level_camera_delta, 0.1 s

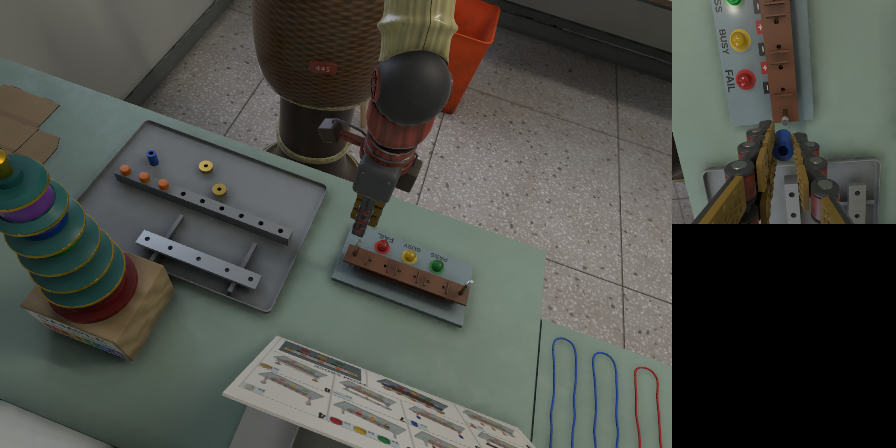R 119 586 375, 0 100 2, -37 1 -93, 15. Base. Camera 743, 11 84 53, 99 -13 0

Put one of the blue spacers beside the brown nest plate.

R505518496499495500485 B500500500
